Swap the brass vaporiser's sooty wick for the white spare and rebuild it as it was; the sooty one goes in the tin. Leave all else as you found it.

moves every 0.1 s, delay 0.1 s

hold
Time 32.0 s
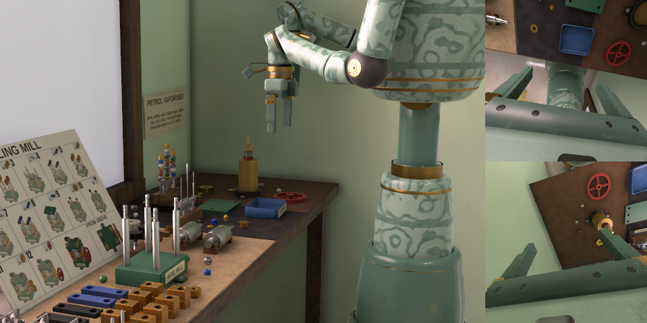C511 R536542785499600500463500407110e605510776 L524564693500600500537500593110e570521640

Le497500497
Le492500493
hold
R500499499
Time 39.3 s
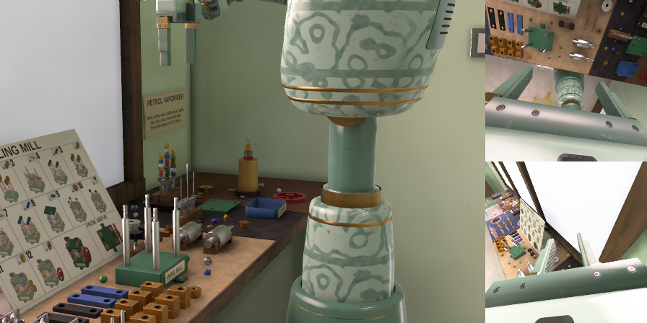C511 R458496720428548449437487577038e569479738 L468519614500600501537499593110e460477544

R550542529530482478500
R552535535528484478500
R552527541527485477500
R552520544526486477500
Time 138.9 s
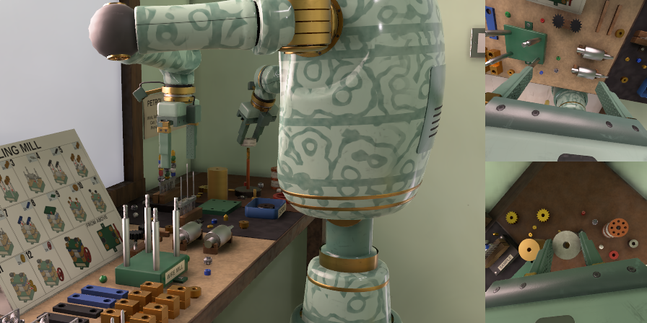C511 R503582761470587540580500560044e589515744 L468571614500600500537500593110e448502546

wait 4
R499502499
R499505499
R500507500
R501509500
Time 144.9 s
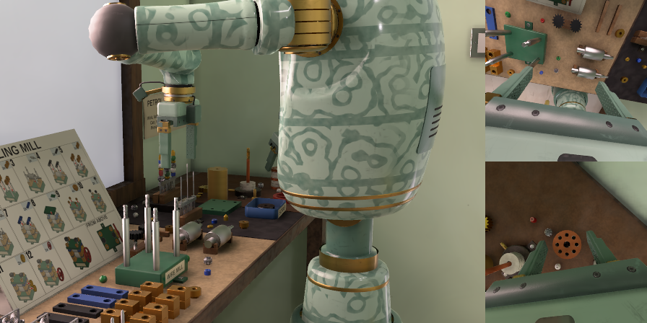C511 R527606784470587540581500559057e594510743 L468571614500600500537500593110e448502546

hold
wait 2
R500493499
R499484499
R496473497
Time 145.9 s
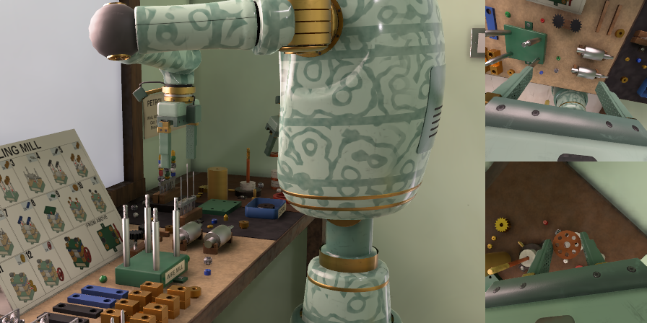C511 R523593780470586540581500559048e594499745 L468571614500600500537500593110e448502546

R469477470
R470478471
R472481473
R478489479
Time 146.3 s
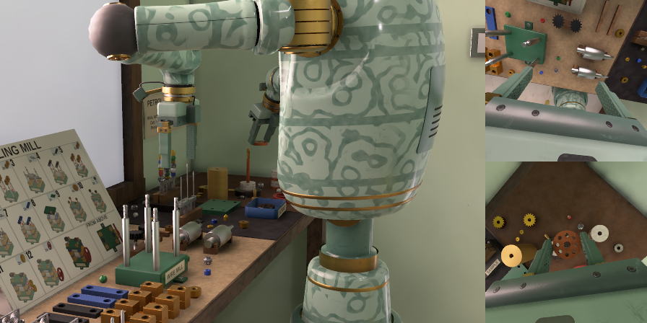C511 R511582768470587540581500559048e593504745 L468571614500600500537500593110e448502546

R485498486
R492505492
R497509496
R500507499
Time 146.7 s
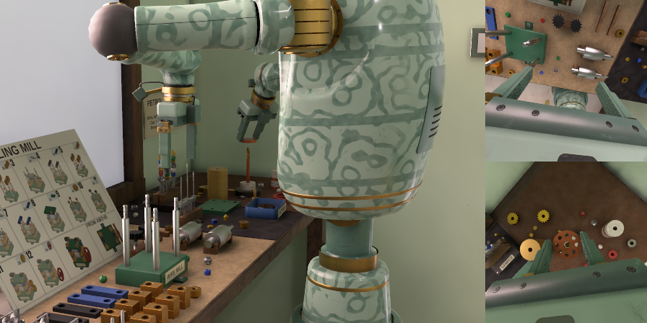C511 R503581761470587540581500559048e590514744 L468571614500600500537500593110e448502546

hold
hold
hold
R500502500
R500506500
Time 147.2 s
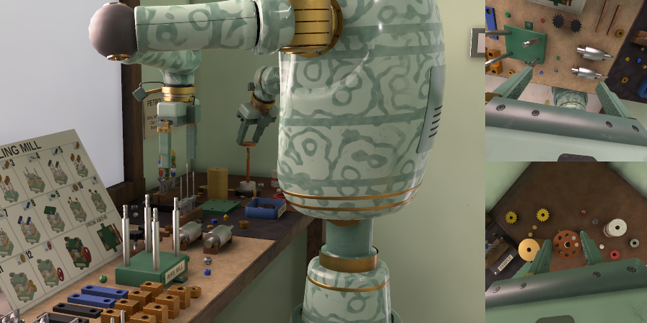C511 R503583761470587540581500559048e589516744 L468571614500600500537500593110e448502546

R501508499
R501510499
R500518499
R500528499
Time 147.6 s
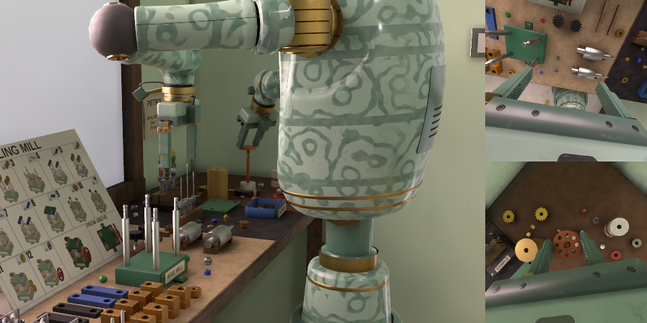C511 R503586761470587540581500559048e589518743 L468571614500600500537500593110e448502546

R501534499
R501536500500500500500
R501535500
R501531499
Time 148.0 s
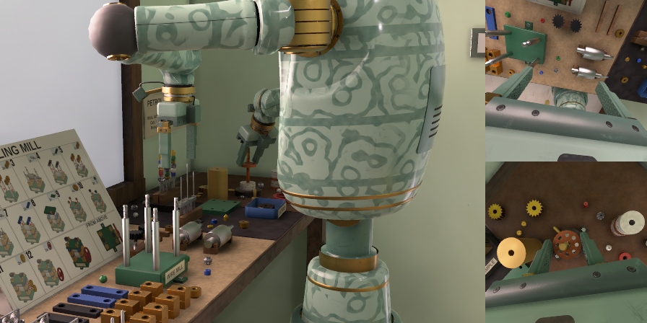C511 R503600761470587540581500559048e588527740 L468571614500600500537500593110e448502546

R500521499
R500512499500500500521
hold
hold
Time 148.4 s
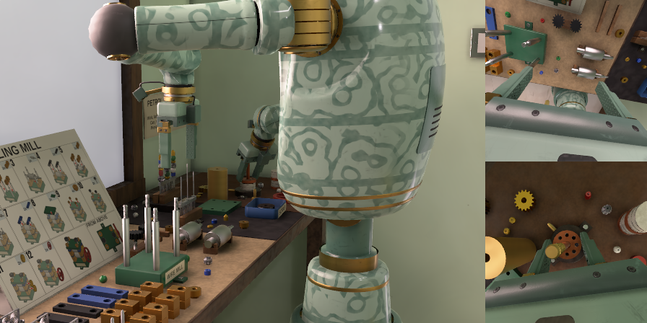C511 R503611761470587540581500559056e586534737 L468571614500600500537500593110e448502546

hold
R501500500
hold
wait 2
R500491500
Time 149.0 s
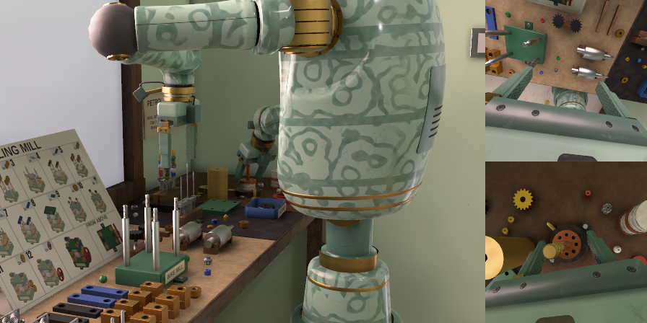C511 R503611761470587540581500559069e586534737 L468571614500600500537500593110e448502546

R500481500
R500468500
R500457500
R499451500
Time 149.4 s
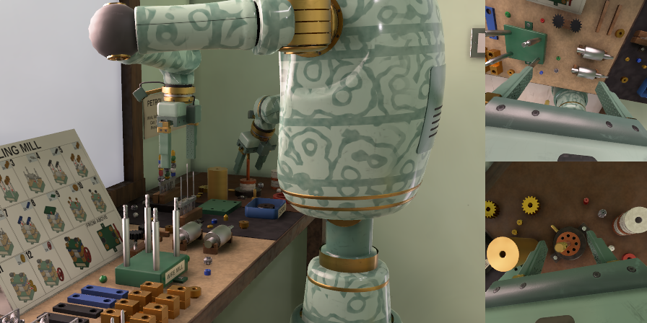C511 R503601761470587540581500559069e587529740 L468571614500600500537500593110e448502546

R499452500500500500496
R501459502
R504469504
R511484511
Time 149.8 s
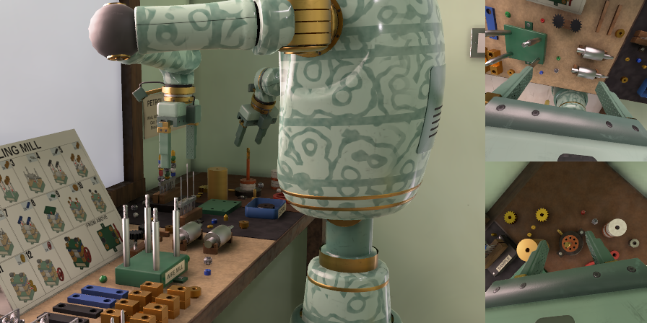C511 R504582761470587540581500559065e589515744 L468571614500600500537500593110e448502546

R519497518
R528506527
R535511533
R536518533
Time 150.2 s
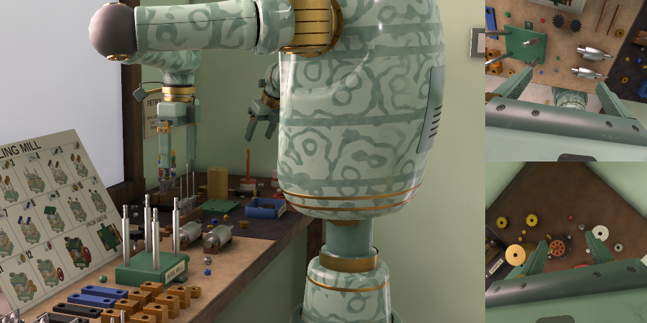C511 R513582771470587540581500559065e593502745 L468571614500600500537500593110e448502546

R533525531
R525534523
R516539514
R509533506
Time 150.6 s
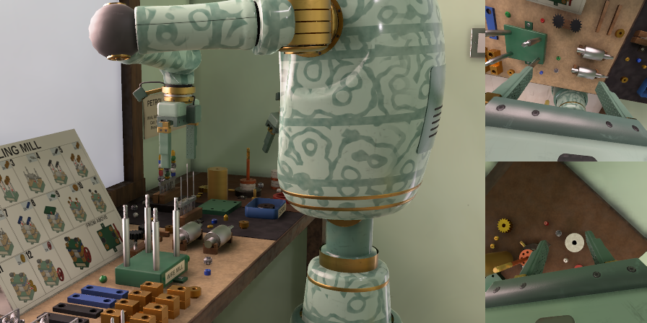C511 R526594783470587540581500559065e594497745 L468571614500600500537500593110e448502546

R503522502
R500511499
hold
R500499500
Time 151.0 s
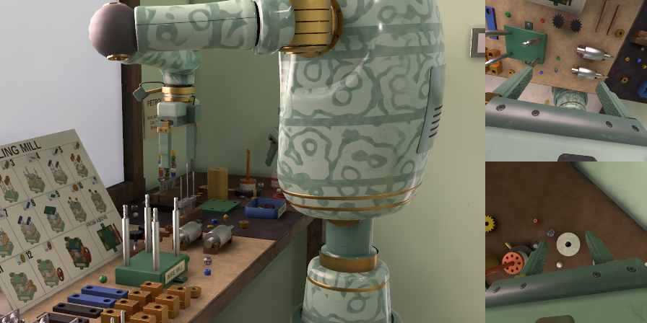C511 R527603784470587540581500559065e594506744 L468571614500600500537500593110e448502546

hold
R500501500
R500507499
R501514500
R501518500
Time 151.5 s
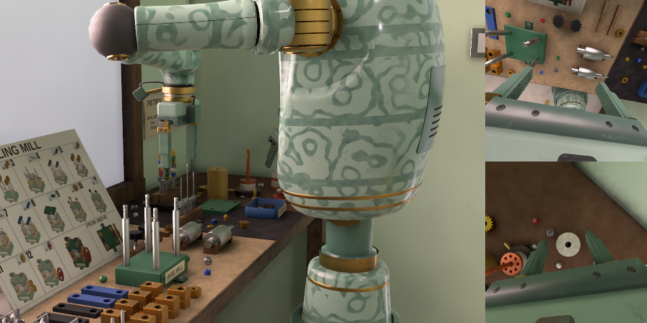C511 R527605784470587540581500559065e594508744 L468571614500600500537500593110e448502546

R500516500
R500509500
R500503499
R500500499
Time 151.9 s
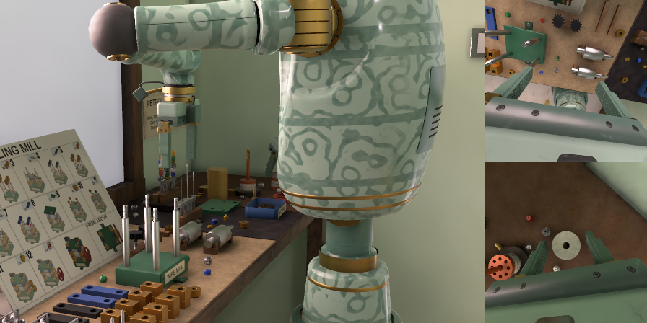C511 R527610784470587540581500559065e594514743 L468571614500600500537500593110e448502546

R500500499500500500475
hold
R500499500
hold
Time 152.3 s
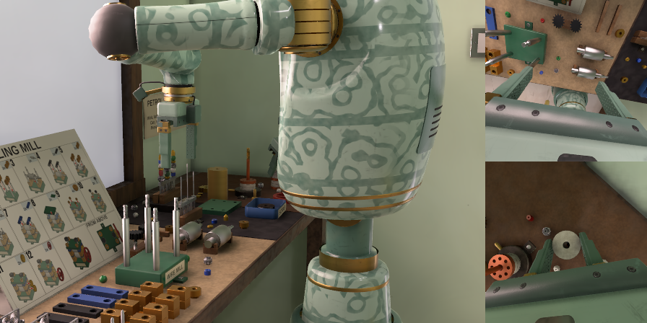C511 R527611784470587540581500559045e594514743 L468571614500600500537500593110e448502546

hold
hold
R500492500
R500483499
R497471497
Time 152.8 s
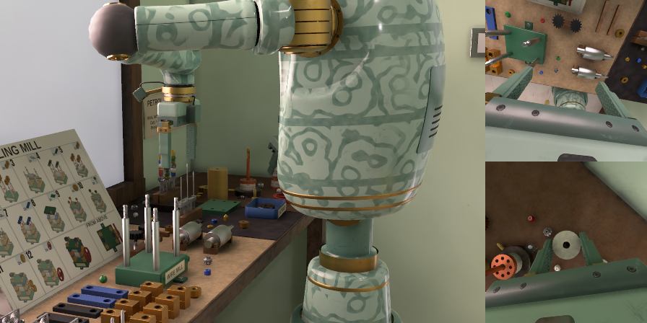C511 R527608784470587540581500559045e594513743 L468571614500600500537500593110e448502546

R492462493
R484460485
R477464477
R472469472
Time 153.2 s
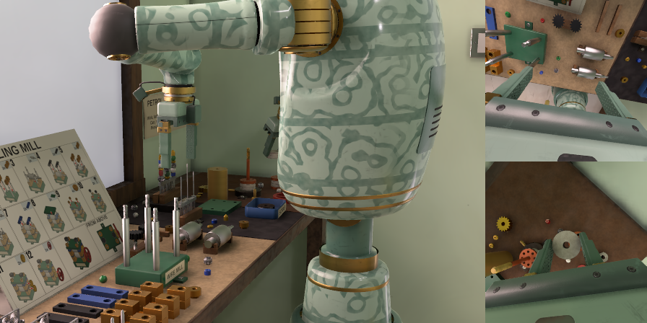C511 R522593779470587540581500559045e594501745 L468571614500600500537500593110e448502546

R469472471
R470475471
R472479473
R478487479
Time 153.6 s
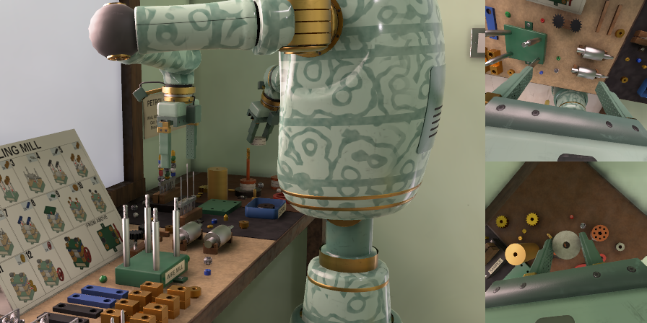C511 R509581767471587540581500559045e593504745 L468571614500600500537500593110e448502546

R485495486
R492504492
R497509496
R500507499
